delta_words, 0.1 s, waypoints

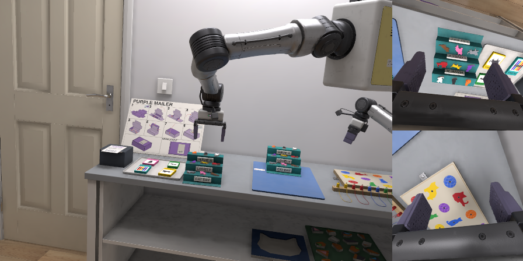R 761 313 1658, -24 96 13, 51 1 86, 94. L 71 283 1342, 0 100 0, -99 0 11, 94. Base. Camera 1250, 1 19 98, 100 -7 0

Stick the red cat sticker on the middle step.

done
